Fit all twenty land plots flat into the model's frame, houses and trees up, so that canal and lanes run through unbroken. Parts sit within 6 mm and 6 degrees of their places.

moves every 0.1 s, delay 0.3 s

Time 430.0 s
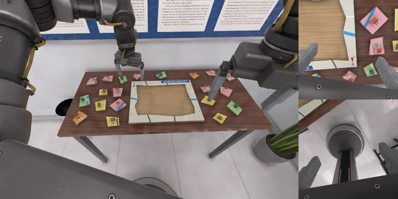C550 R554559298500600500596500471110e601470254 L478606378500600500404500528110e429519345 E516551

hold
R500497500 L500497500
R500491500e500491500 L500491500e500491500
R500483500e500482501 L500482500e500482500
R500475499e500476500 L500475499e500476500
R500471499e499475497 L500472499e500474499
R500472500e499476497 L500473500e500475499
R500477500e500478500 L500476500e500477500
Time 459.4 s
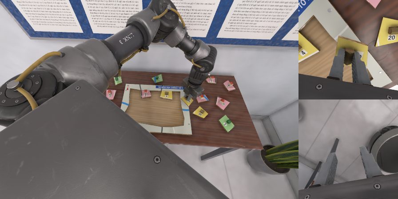C557 R652649220500600500431500428044e644548168 L554656361500600500533500406015e504549361 E540557

L493524513501513500500
L497517505501505500500
L500508500
L500503499500500500500
hold
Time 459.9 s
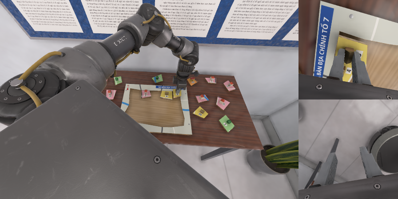C557 R652649220500600500431500428044e644548168 L547665373500600500494500400015e499558364 E540557

hold
L500503500
L500506500
L500509499
L500509500
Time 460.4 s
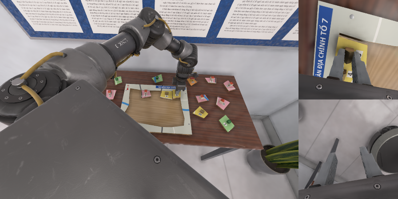C557 R652649220500600500431500428044e644548168 L547666373500600500493500400015e499558363 E540557

L500507500
L500505501
hold
hold
L500501501500500500529
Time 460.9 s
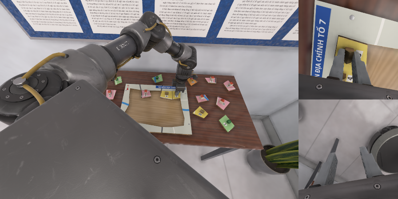C557 R652649220500600500431500428044e644548168 L547670373500600500493500400015e500561363 E540557

hold
hold
hold
hold
hold
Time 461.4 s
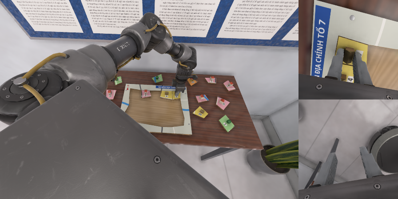C557 R652649220500600500431500428044e644548168 L547670374500600500493500400041e500562362 E540557

L499498499
L498489500
L493478502500501500500
L478471507
L461471511500501500500
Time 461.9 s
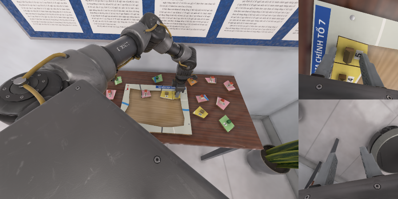C557 R652649220500600500431500428044e643548168 L547668373500600500493500400044e500561363 E540557

L445481515e443485522
L437492518499501500500
L432500520499501500500
L433501520500502500500e435502511
L433500518
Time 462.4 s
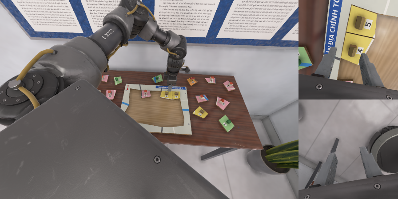C557 R652650220500600500430500428044e644549168 L527659379500600500492500400044e479552372 E540557

L433499518
L433499519500501500500e439502498
L433500519e442503495
L432501519500502500500e444500491
L434500519e450497489
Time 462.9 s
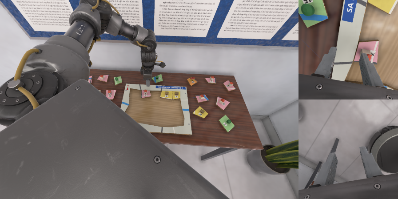C557 R652649220500600500431500428044e644548168 L494658389500600500489500401044e447552375 E540557

L433500519e450504486
L433499519500501500500e454504485
L432500519e459503484
L433500519500502501500
L432500519
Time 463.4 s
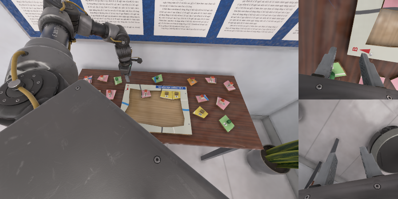C557 R652649220500600500431500428044e643548168 L460658399500600500487500401044e420552369 E540557

L435500518
L442500516500501500500
L451500514
L466499510
L479500506
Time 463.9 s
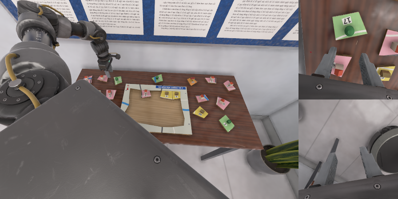C557 R652649220500600500431500428044e644548168 L426658409500600500484500401044e407553363 E540557

L490500503
hold
hold
hold
L497510500
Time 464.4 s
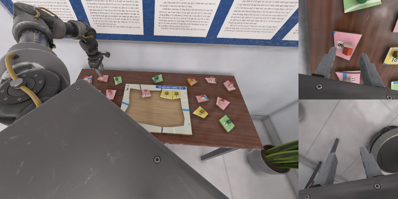C557 R652649220500600500431500428044e644548168 L418658412500600500484500401044e405554362 E540557

L494520500500501500500
L492528500
L495529501
L497523501
L499515500
hold
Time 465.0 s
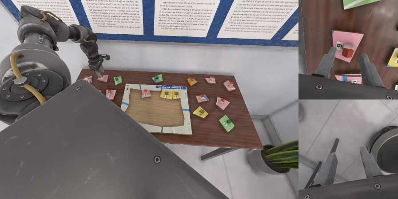C557 R652649220500600500431500428044e644548168 L416666412500600500483500401044e409559363 E540557

L500502499
hold
L500500500500500500470
hold
L500500500
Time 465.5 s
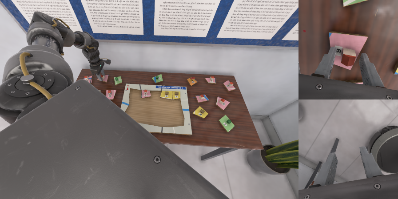C557 R652649220500600500431500428044e644548168 L415672412500600500483500401044e411561364 E540557

hold
hold
hold
L500500500500500500492
hold
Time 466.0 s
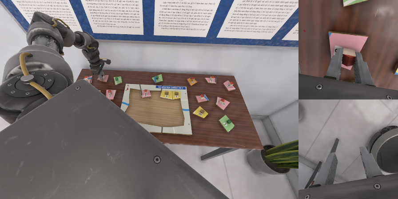C557 R652649220500600500431500428044e644548168 L415672412500600500483500401021e411561364 E540557

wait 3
L500489500
L501477499500498500500
L505464496500490500500
L511460491500479500500
L520467484500465500500
L529480478500454500500
L535491474499448500500
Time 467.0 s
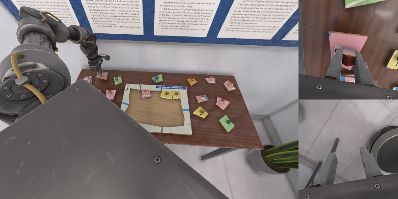C557 R652649220500600500431500428044e644548168 L418658410500600501502501400021e404555361 E540557

L537497473499447500500
L536500472499448500500
L536500471500448500500
L536500471500447500500
L537500472500446499500
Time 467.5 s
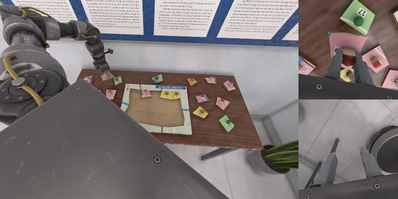C557 R652649220500600500431500428044e644548168 L433655398499600500572500431021e400553358 E540557

L536500472500447499500e513501509
L536500472500447500500
L536499473500448500500
L536500472500448500500
L536500472500447499500
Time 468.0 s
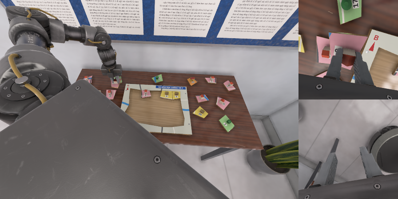C557 R652649220500600500431500428044e644548168 L451655384500600501599500515021e404554361 E540557

L536501472499447499500
L535503472499447500500e528508513
L535507473500449500500e533508514
L527515479500459500500
L520523485500471500500
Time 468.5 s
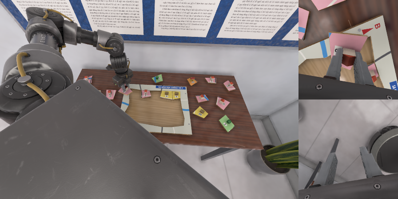C557 R652649220500600500431500428044e644548168 L469655370500600500549500587021e416558367 E540557

L510523492499484500500
L504517497
L499509500
hold
hold
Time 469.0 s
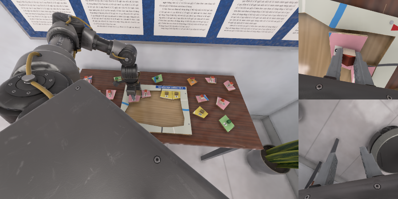C557 R652649220500600500431500428044e643548168 L478664363499600500507501600021e426564370 E540557

hold
hold
L501504500
L501508500501501499500
L501511500
L500510500
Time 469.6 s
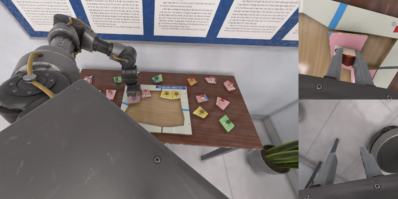C557 R652649220500600500431500428044e644548168 L478666363500600500507500600021e426565370 E540557

L500508500
L499506500
hold
hold
L499501500500499500523
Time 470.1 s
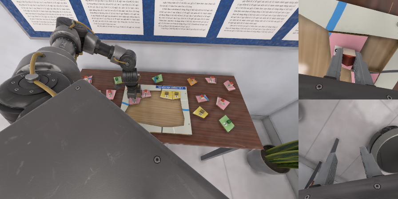C557 R652649220500600500431500428044e644548168 L478670363500600500508500600021e427567369 E540557

hold
L499501500500500500500
hold
L500497500
L498488499
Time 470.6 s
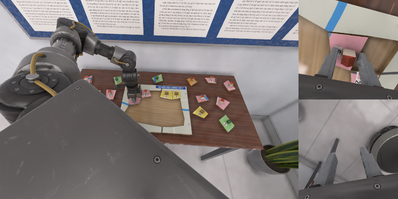C557 R652649220500600500431500428044e644548168 L478670363500600500508500600044e427568369 E540557

L494478498500502500500
L480472493500505500500
L463472488500508500500
L447481483500509500500
L439492481500510500500
